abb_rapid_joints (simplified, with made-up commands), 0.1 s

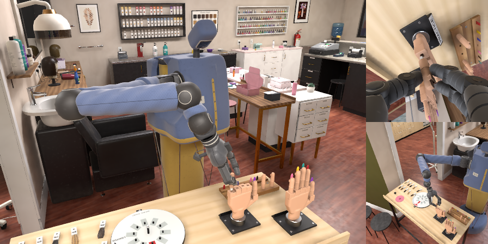R joints 105 63 -93 114 -69 22 7, 715 -270 220, 10 47 -88, -78 58 22, 14, tips 0 -17 176, 15 13 178, -15 26 178. Torso joints 660. Base. Camera 1357 -831 767, -81 45 -36, 50 87 -2
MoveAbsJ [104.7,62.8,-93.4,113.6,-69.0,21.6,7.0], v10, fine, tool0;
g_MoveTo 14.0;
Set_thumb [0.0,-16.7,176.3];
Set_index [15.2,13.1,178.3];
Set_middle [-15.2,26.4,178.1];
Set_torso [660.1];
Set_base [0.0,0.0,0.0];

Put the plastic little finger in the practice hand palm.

MoveAbsJ [104.3,63.0,-93.1,113.6,-68.7,21.6,9.3], v20, fine, tool0;
g_MoveTo 0.6;
Set_thumb [0.0,-9.1,173.2];
Set_index [15.2,2.3,173.9];
Set_middle [-15.2,26.7,178.0];
